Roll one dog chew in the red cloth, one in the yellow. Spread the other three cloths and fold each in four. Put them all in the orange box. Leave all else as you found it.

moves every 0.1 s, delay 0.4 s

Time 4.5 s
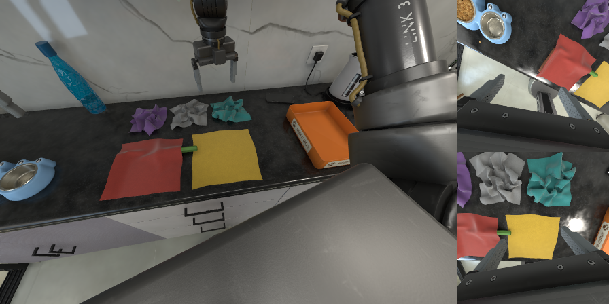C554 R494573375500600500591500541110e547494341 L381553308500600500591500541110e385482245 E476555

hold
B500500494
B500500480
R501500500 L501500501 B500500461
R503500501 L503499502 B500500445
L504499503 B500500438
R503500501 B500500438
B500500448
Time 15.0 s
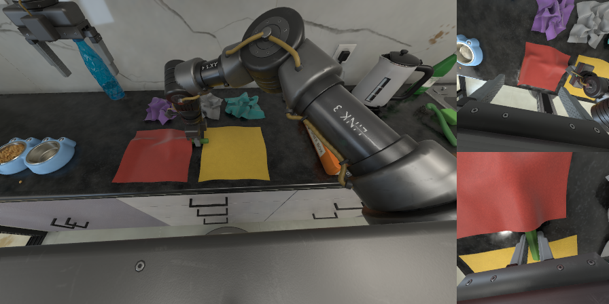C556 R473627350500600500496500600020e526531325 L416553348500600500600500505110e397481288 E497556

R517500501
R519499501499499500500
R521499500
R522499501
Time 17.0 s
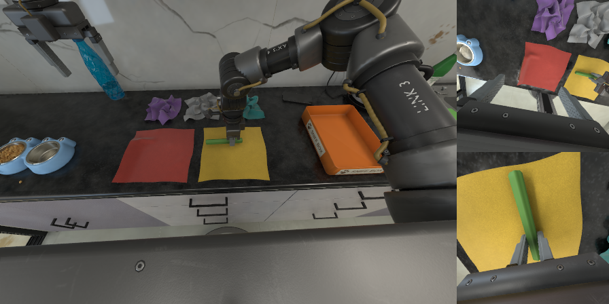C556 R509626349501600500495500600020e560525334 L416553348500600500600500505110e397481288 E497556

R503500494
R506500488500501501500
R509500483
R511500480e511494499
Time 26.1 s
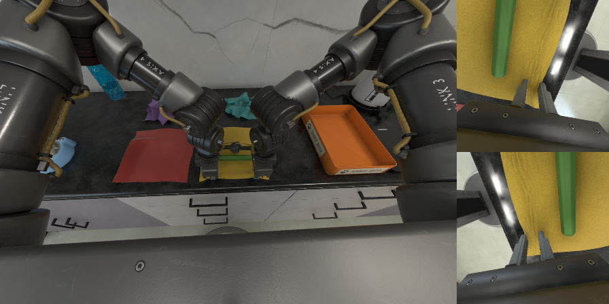C556 R530628314501600500496500600022e575525335 L490628314500600500505500400021e445518326 E497556

hold
L500502500
R500503500500500500494 L500502500500500500494
hold
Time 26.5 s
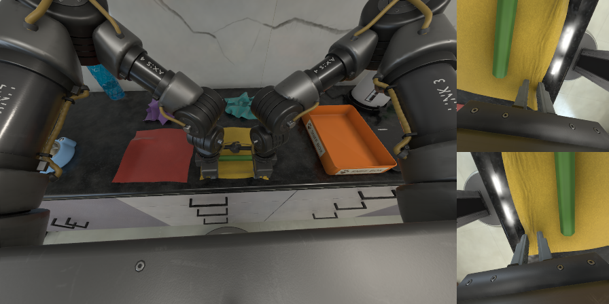C556 R530628314500600500496500600018e576524335 L490628314500600500505500400017e445518325 E497556

hold
R500502500 L499503500
R500502500500500500494 L499503500500500500494
R501503500500500500494 L499503500500500500494
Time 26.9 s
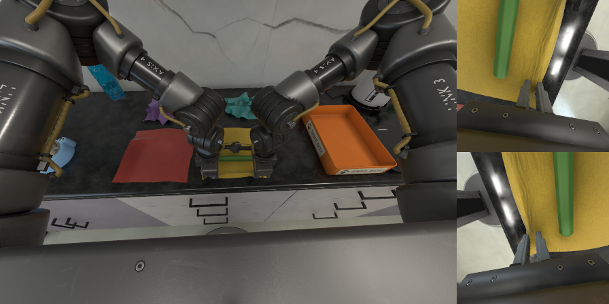C556 R530628314500600500496500600012e576525335 L490628314500600500505500400012e445518325 E497556

R501503500 L499502500
R501502500499500499495
hold
R501503501 L499503500
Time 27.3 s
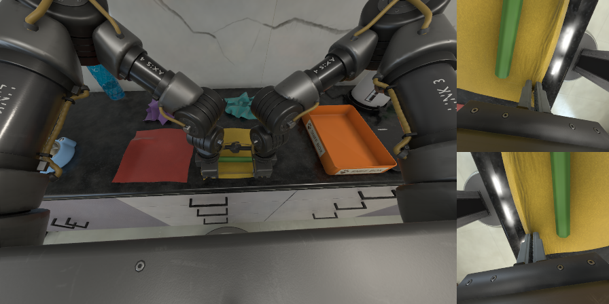C556 R529628314500600500496500600004e576525335 L490628314501600500505500400007e445518326 E497556

R501503501500500500500
hold
R501502500
hold
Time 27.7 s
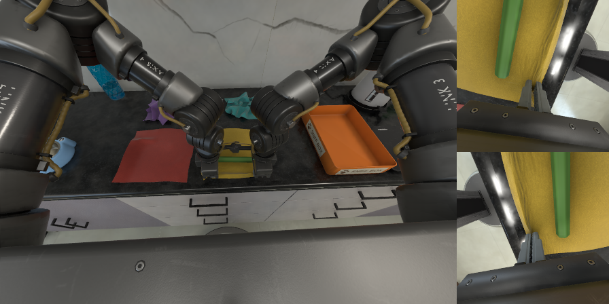C556 R529628314500600500496500600002e576525335 L490628314501600500505500400007e445518325 E497556

R501503500
L499502500
hold
hold
R501502501 L499503500
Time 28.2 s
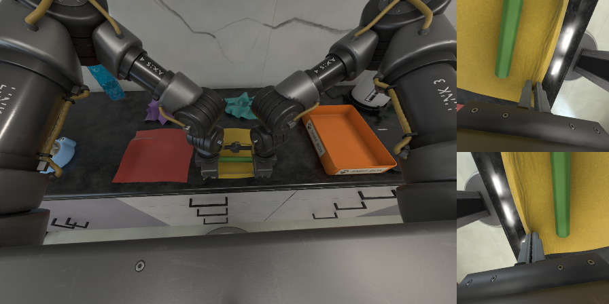C556 R529628314500600500496500600002e576525335 L490628314501600500505500400007e445518326 E497556

hold
hold
R501503500
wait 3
R501502500
hold
L499502501
R501503500
hold
L499503500
hold
R501502500
hold
R501503500
L499502500
hold
hold
R501502500 L499503500
hold
hold
R501503500
hold
L499502500
hold
R501502500 L499503500
hold
hold
R501503500
L499502500
hold
L499503500
R501502500
hold
hold
R501503500
L499502500
hold
hold
R501502500
R501501501 L499501501499500501500
R501500501 L499500501
R502499501 L499498501
R501496501 L499496501
R501494502499500500500 L499494502499500501500
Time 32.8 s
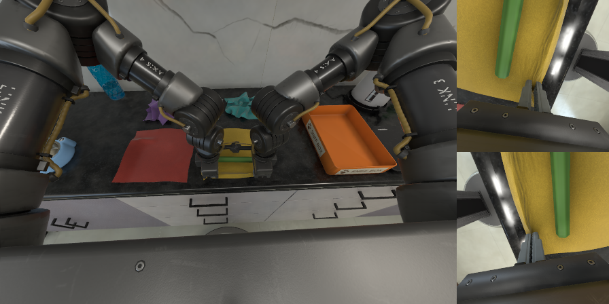C556 R529628314500600500496500600002e576525335 L490628314501600500505500400007e445518325 E497556

R500491504498500500500 L499492503498500501500
R500491505497500499500 L500491505497500500500
R500490506497500499500 L499490506497500500500
R500490506496500499500 L499490506497500500500
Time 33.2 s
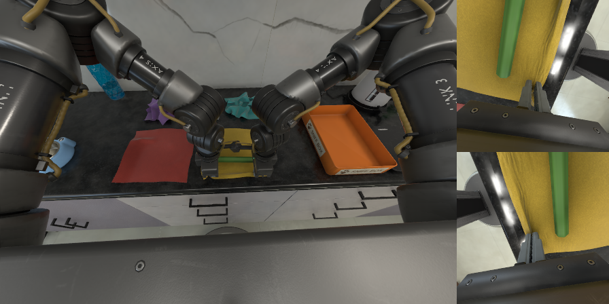C556 R530627315500600500496500600002e577524334 L490627314500600499505499400007e444517325 E497556

R500491506497500500500 L499491505497500500500
R501493504498500500500 L500493504497500500500
R501497502499500500500
hold
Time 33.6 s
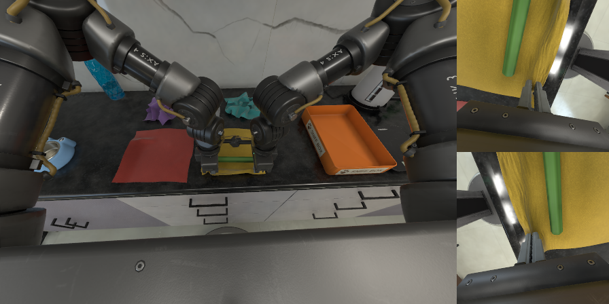C556 R529624317500600496497504600002e579521333 L490623316500600496505496400007e442515324 E497556

R500500500
L499500499
hold
hold
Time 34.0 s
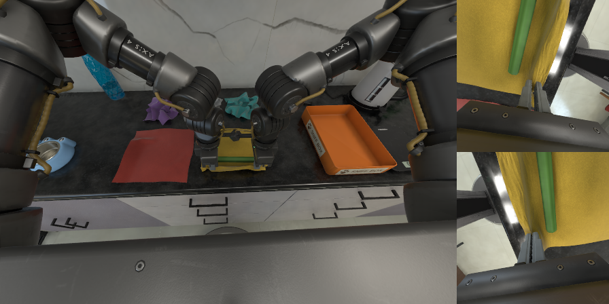C556 R529621318500600493497507600002e581520332 L490621318500600493505493400007e440514324 E497556

R500498502498500499500 L500498502498500500500
R500495505495500499500 L500495505495500500500
R499492508492500499500 L500493507493500500500
R498491509491500500500 L500492508492501500500
R498492510491500500500 L501493509491501500500
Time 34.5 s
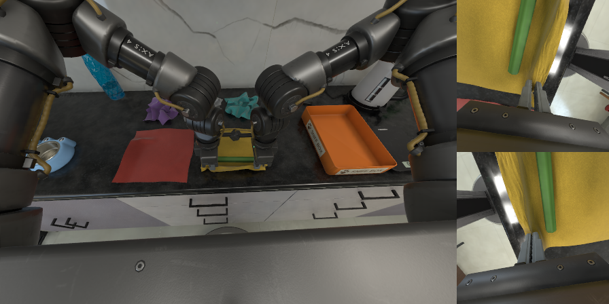C556 R529621318500600493497507600002e581520332 L490621317500600492505492400007e440514324 E497556

R498494510491500500500 L501494510491500500500
R499497510490500499500 L500497510491500500500
R499499511490500499500 L499499511490500499500
R499501511489500500500 L499501511490500499500
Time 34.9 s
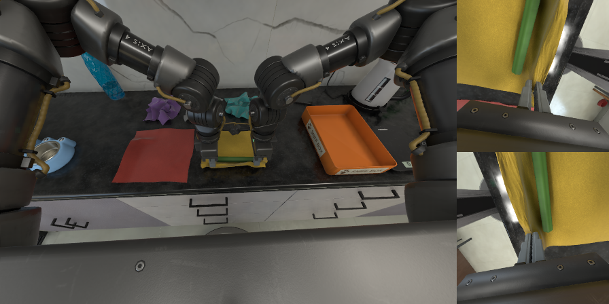C556 R529618321501599483497517598002e582519332 L490618320500599483504483402007e438514324 E497556

R499502512489500500500 L499502512489500499500
R500503511490500499500 L500502511490500500500
R500502510491500499500 L499503511490500500500
R500503509491500499500 L499503509491500500500
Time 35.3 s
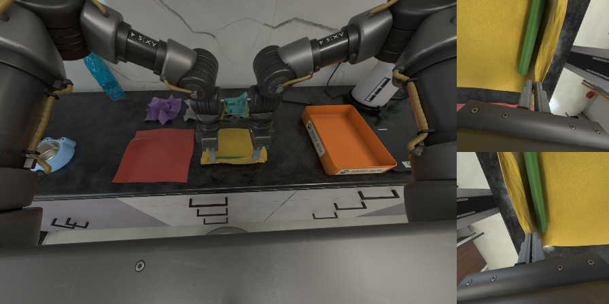C556 R528617325502595470497530595002e581521333 L490617324501595470504470405007e439517325 E497556

R499504508491500500500 L499504508492500500500
R500506507492500499500 L500505507492500500500
R500507507493500499500 L500506507493500500500
R500507506493500499500 L500507506493500499500
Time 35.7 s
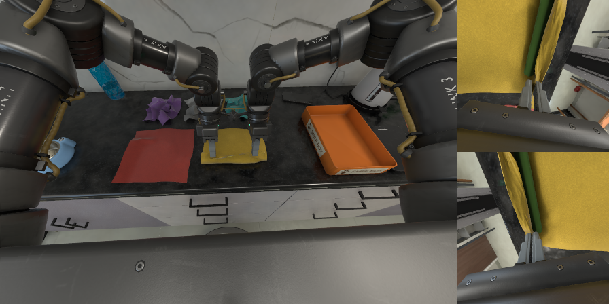C556 R528618330502590457498543590002e576524334 L490618329502590457504457410007e443521326 E497556

R499507505494500500500 L500507505494500499495
R499506504495500500500 L499507505495500500500
R500505504496500500500 L500505504496500500500
R500503503497500500500 L500503502497500500500
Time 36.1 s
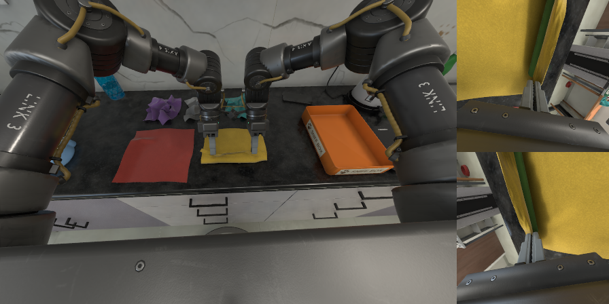C556 R528620333503585448498552585002e570528335 L490620332502585448504448415003e448526327 E497556

R500501501
hold
hold
hold
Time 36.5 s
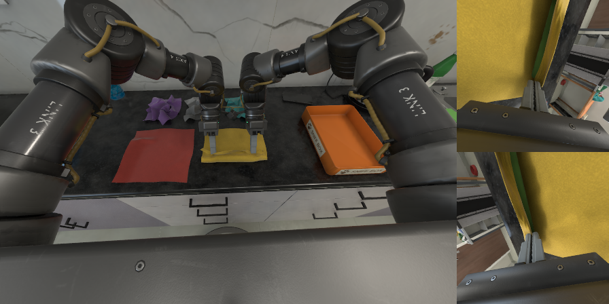C556 R528622334503581442498558581002e565531336 L490622333503581442504442419001e452529328 E497556

hold
R500502502 L500503502
R500505503499499500500 L500505504
R500506504 L501507505
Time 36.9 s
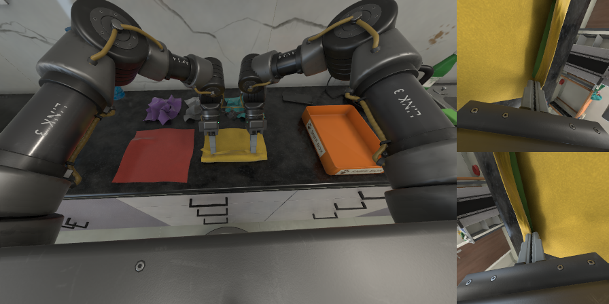C556 R528623335503581441498559581002e565531336 L490623333503581441503441419001e452530328 E497556

R500506504500500500510 L501506505500500499510
R500504502500500500507 L500504503500500499507
L500501501
hold
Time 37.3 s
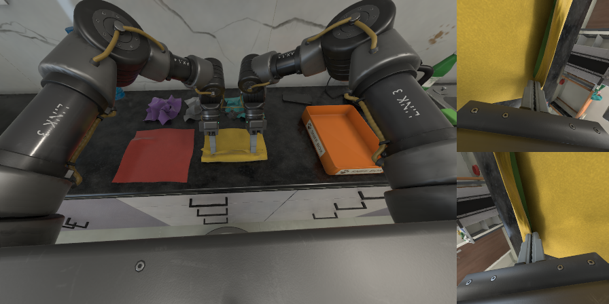C556 R528624335503581441498559581002e563532336 L490624335503581441504441419001e453531328 E497556

hold
hold
hold
hold
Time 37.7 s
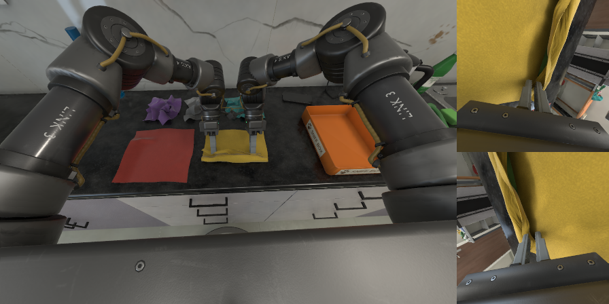C556 R528625336503580441497559580008e563533336 L490625336503581441503441419007e453532328 E497556

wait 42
R500500500500500500508 L500500499500500500509
hold
hold
hold
hold
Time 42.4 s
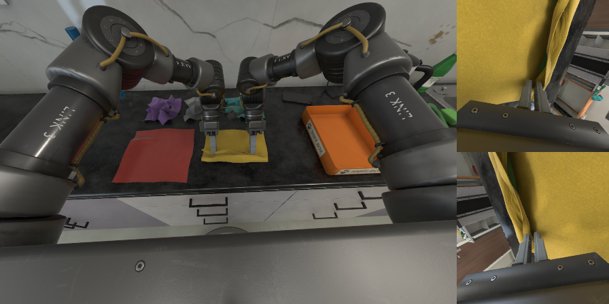C556 R528625336503580441497559580008e563533336 L490625336503581441503441419007e453532328 E497556

hold
R500498503502500500500 L500499503501500500500
R499497506504500501503 L500497506503500500500
R499496508505500501500 L500496508504500501500
R500496508505501500504 L499496508505500501504
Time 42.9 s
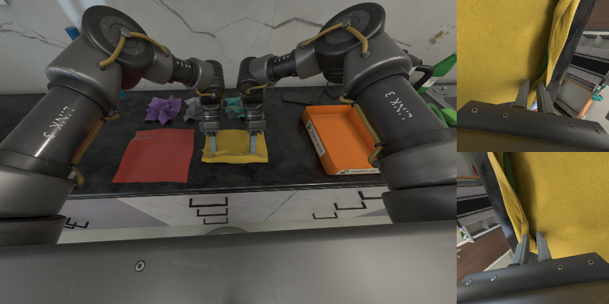C556 R528625336503580441497559580016e563533336 L490625335503581441503441419016e453532328 E497556

R500495508506501500500 L499496508506500501500
R499494506507500500506e508488498 L500495506507500500508
R498493502508500501500e511486497 L501493503507500500500
R498492500509500501509e514486497 L501492500508500500509
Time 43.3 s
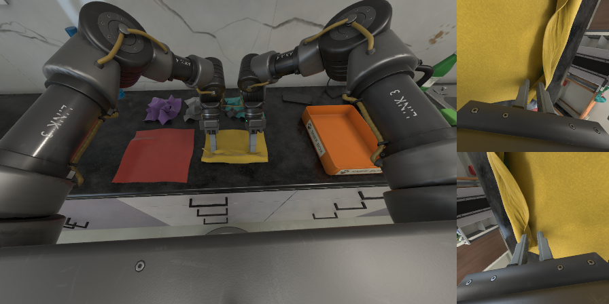C556 R528624339503584445497555584020e564531336 L490624338503584445504445417017e454530328 E497556

R498491499511500501500 L502491499510500501500
R497490499512500501509 L504489499512500501510
R497489499512500500500 L505489499512500501500
R497489499511500500506 L505489499512500500506
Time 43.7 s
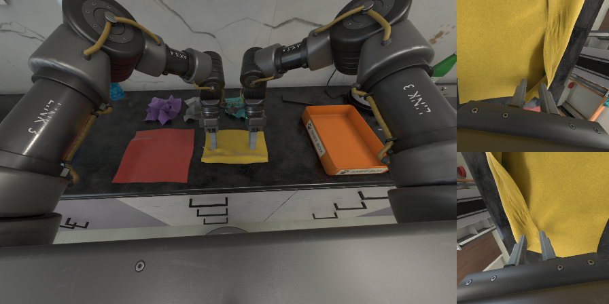C556 R527621340502589454497546589035e568526335 L490621340502588453504453412034e450526327 E497556

R496491499510500500500 L504491499510500500500
R497493499508500501500 L503493499508500500500
L502496499505500500500
R500498500 L501498500
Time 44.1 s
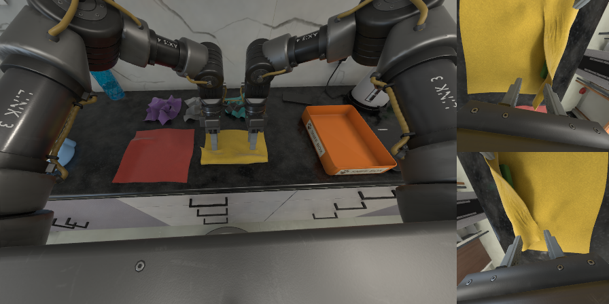C556 R526617340502595469497531595050e573521333 L492618339501595468504468405050e446520326 E497556

R500499500500500500500
hold
hold
R499501494505500500500 L501501494504500500500
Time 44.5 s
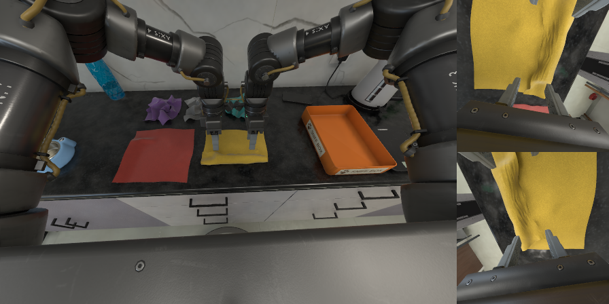C556 R525616340501597476497524597050e575519333 L492616339501597476504476403050e444517325 E497556

R499503489509500500500 L503502488509500501500
R498503483513500500500 L504503482513500501500
R498503481515500500500 L504503480515500501500
R498503481516500501500 L504503480516500501500
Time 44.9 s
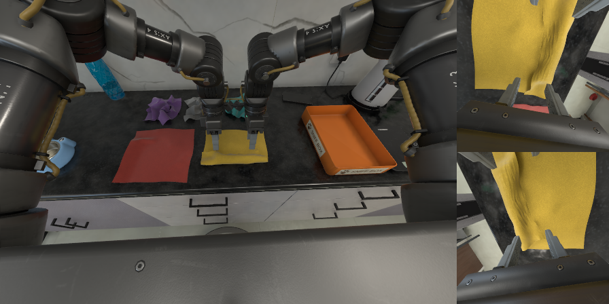C556 R525616339501597478497522597050e576518332 L493616339501597477504477403050e444516325 E497556

R498504482515500501500 L504503481515500501500
R498505486512500500500 L504504485512500501500e513492496
R498506490509500500500 L503506490509500500500
R499508495506500500500 L501508495506500500500
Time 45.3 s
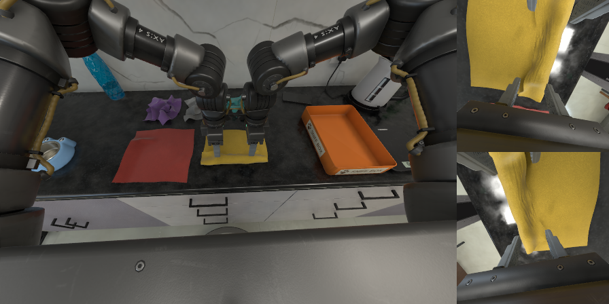C556 R524617333501600497497503600050e577517332 L494617332500600496504496400050e443513324 E497556

R500511498504500500500 L500511498504501500500
R500514500502500500500 L499514500
R501516501502500500500e495511504 L500516500502500500497
R500515501e494509503 L500515500
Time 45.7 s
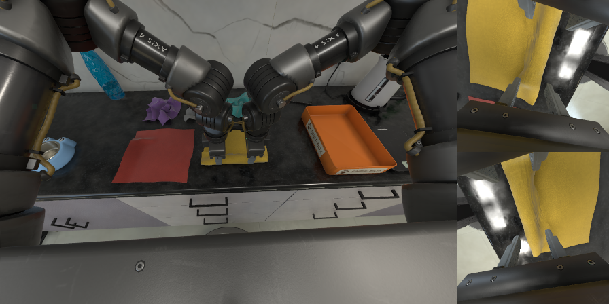C556 R524619328500599511497489599050e573516332 L495619327499599510504510401050e447512323 E497556

R500512500 L500513499
R500507499 L500507500
L500503500
hold
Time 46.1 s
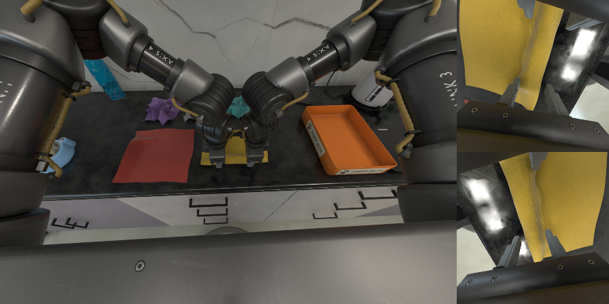C556 R524625328500599514497486599050e571520333 L495625327499599513504513401047e449516324 E497556

hold
hold
hold
hold
R500500500501500500497 L500500500501500500497
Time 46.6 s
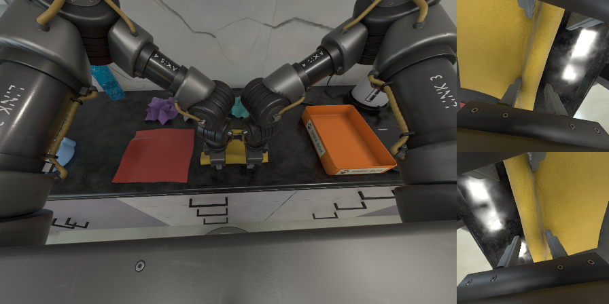C556 R524627328500599514497486599050e571522334 L495627327499599513504513401047e450518325 E497556

hold
R499500500500500500497 L500500499500500501497
hold
R500500500500500500496 L500500500500500500500
hold
R500500500500500500497 L500500500500500500497
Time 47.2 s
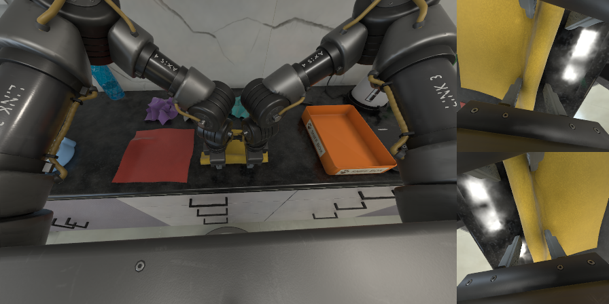C556 R524627328500599514497486599044e570522334 L495627327499599514504514401042e450518325 E497556

hold
R500500500500500500497 L500500500500500500497
hold
R500500499500500500497 L500500500500500500497
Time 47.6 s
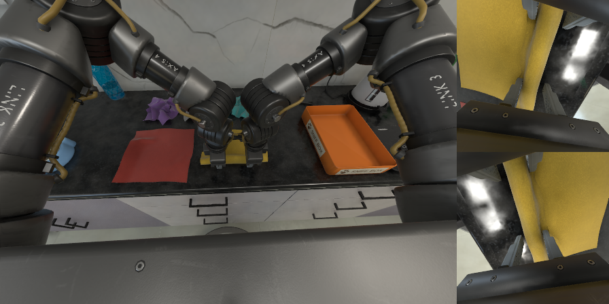C556 R524627328500599514497486599037e570522334 L495627327499599514504514401039e450518325 E497556

hold
hold
R500500500
R500500500500500500497 L500500500500500500497
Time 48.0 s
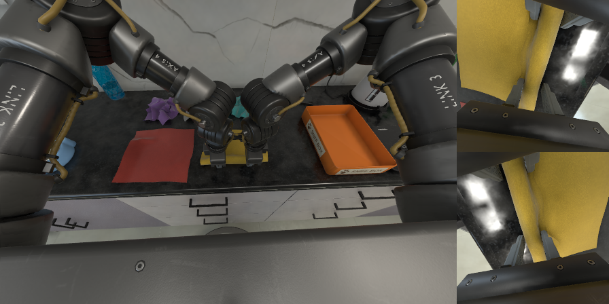C556 R524627328500599514497486599031e570522334 L495627327499599514504514401033e450518325 E497556

hold
R500501500500500500497 L499500500500500500497
hold
R500501500500500500497 L500500500500500500497
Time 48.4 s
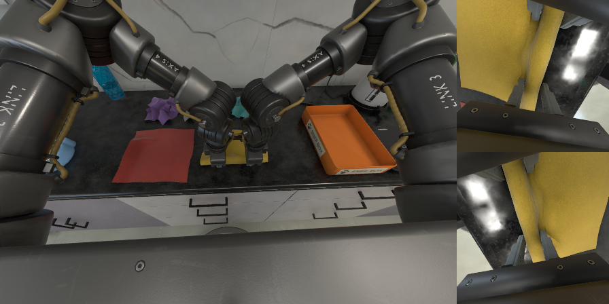C556 R524627328500599514497486599029e570522334 L495627327499599514504514401030e450518325 E497556

hold
L500500500500500500497
R500501500500500500497
hold
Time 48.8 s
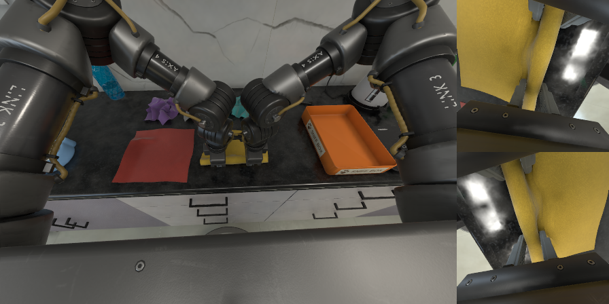C556 R524627328500599514497486599028e570522334 L495627327499599514504514401027e450518325 E497556

hold
L500500500500500500497
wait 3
Le505493497
Le513484492
Le519477488
Le521476486
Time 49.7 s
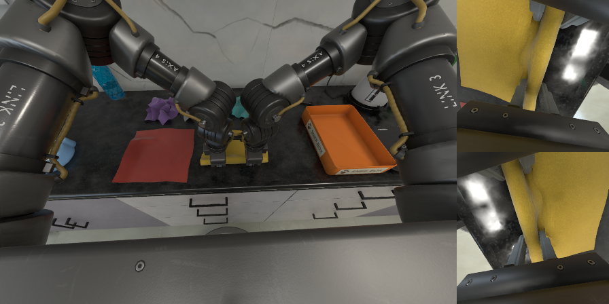C556 R524627328500599514497486599027e570522334 L495627327499599514504514401026e450518325 E497556

R501500500499500500500 L500499500499500500500e515482489
R500497500496500500500 L500497500497500499500
R500495501494500500500 L500494500494501499500
R500493501492500500497 L499493500492500499500
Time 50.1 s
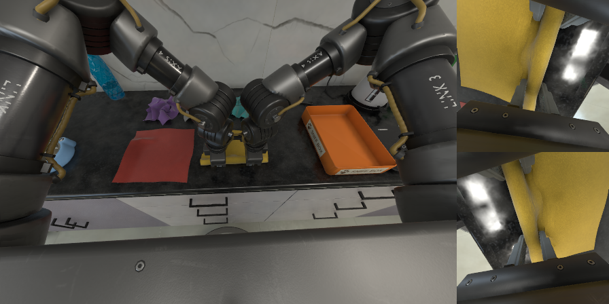C556 R524627328500599514497486599027e570522334 L495627327499599514504514401026e456511321 E497556

R500492500491500500500 L500492500492500500500
R501491500491500500500 L500492500491500500500
R501492499490500500500 L500491499490501499500
R500492499489500500500 L500492499489500499500
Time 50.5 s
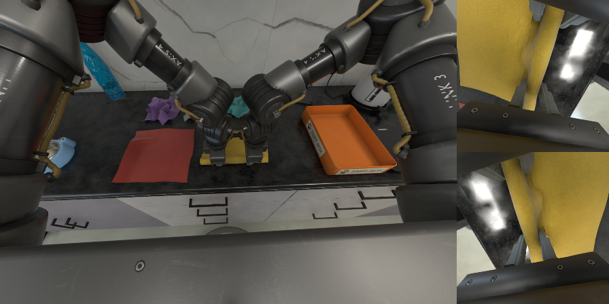C556 R524625328500600507497493600026e573521333 L495625327500600507504507400026e455508320 E497556

R499494500488500499500 L499494499489500499500
R500495499487500499500 L499495499488500500500
R500496498486500499500 L500496499486500499500
R501496498483501499500 L500495498483500499500
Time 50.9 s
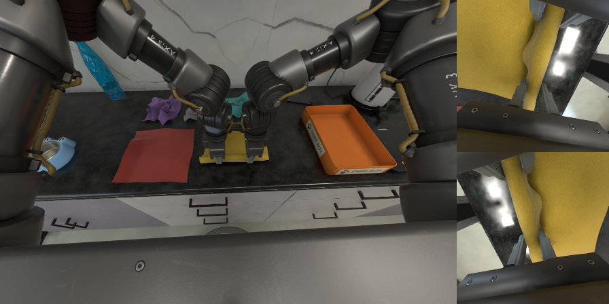C556 R524622328500600494497506600026e576521333 L495622327501600494504494400026e451508320 E497556

R501496497481500499500 L500496497481500499500
R500496496480500499500 L500497496480500499500
R500497496479500498500e483507503 L500497495479500499500
R500497496479500498500 L500497495478500499500
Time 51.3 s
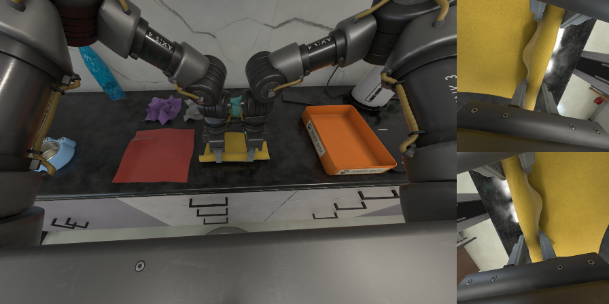C556 R524620328501597475497525597026e577522334 L495620327502597476504475403026e448511322 E497556

R500497495479500498500 L500497495478501500500
R501498495479500499500 L500497495479501500500
R501498495480500499500 L500497495481500499500
R501498495482500499500 L500497495482500499500
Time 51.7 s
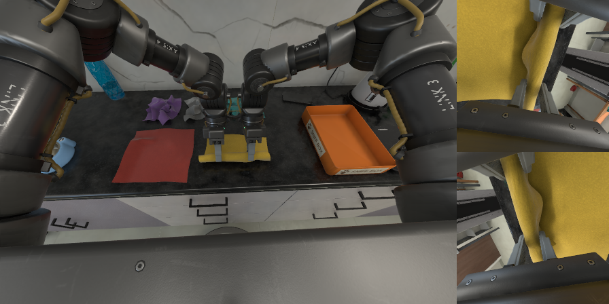C556 R524619326503586449497551586026e571526335 L495619325503586450504449414026e449518325 E497556

R500498496484500498500 L500498495484500499500
R500498497487500498500 L500498496486500499500
R500498498491500499500 L500499497490500500500
R500499498495500500500
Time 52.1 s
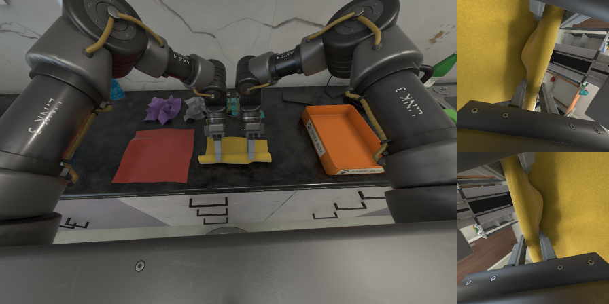C556 R524618324504569428498572569026e561531336 L495618323504570429503428430026e454527327 E497556

hold
L500499499500500500500
hold
hold
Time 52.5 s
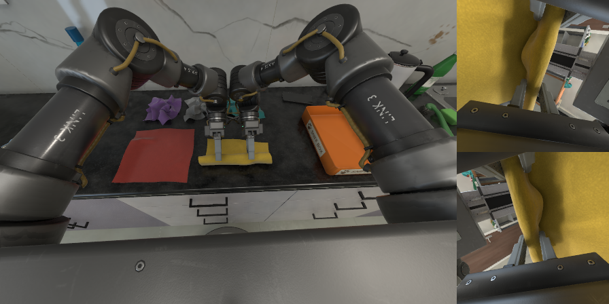C556 R524617323504559419499581559026e553533335 L496617322504559419502419441026e459532327 E497556

hold
R500501502501500499500 L500501503
R500502505502501499500 L500502505501500500500
R500503507 L500503507502500500500
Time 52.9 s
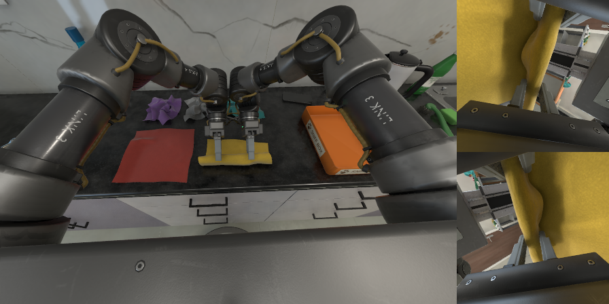C556 R524617323504559419498581558026e553533335 L495617322504559419502419441026e458532327 E497556

R500504508502501500500 L500503507503500500500
R500505508503500500500 L500504508503500500500
R500500500500500500500 L500500500500500500500
hold
